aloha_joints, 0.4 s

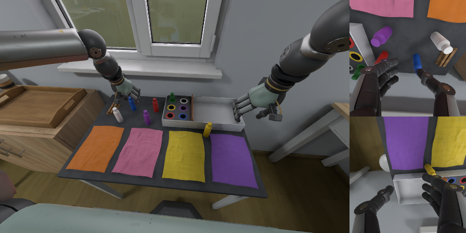R joints 149 45 -130 125 -70 25 73, 468 -247 231, 17 0 -98, 1 100 0, 62, tips 0 -41 145, 23 39 146, 0 39 146, -23 39 146. L joints 123 47 -121 103 -67 4 54, 613 284 154, 33 -1 -94, 1 100 -1, 39, tips 0 29 145, 23 -27 147, 0 -28 147, -23 -27 147. Torso joints 606. Base. Head 5 48. Camera 133 7 571, 66 6 -75, 9 -100 0
[2.138, 0.823, -2.106, 1.803, -1.172, 0.070, 0.949, 0.31, 0.000, 0.029, 0.145, 0.023, -0.027, 0.147, 0.000, -0.028, 0.147, -0.023, -0.027, 0.147, 2.600, 0.794, -2.271, 2.182, -1.214, 0.438, 1.268, 0.49, 0.000, -0.041, 0.145, 0.023, 0.039, 0.146, 0.000, 0.039, 0.146, -0.023, 0.039, 0.146, 0.606, 0.000, 0.000, 0.000, 0.086, 0.838]

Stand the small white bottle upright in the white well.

[2.214, 1.022, -2.161, 1.888, -1.209, 0.046, 0.821, 0.31, 0.000, 0.029, 0.145, 0.023, -0.027, 0.147, 0.000, -0.028, 0.147, -0.023, -0.027, 0.147, 2.602, 0.792, -2.271, 2.179, -1.216, 0.441, 1.266, 0.50, 0.000, -0.041, 0.145, 0.023, 0.040, 0.146, 0.000, 0.040, 0.146, -0.023, 0.040, 0.146, 0.604, 0.000, 0.000, 0.000, 0.085, 0.838]
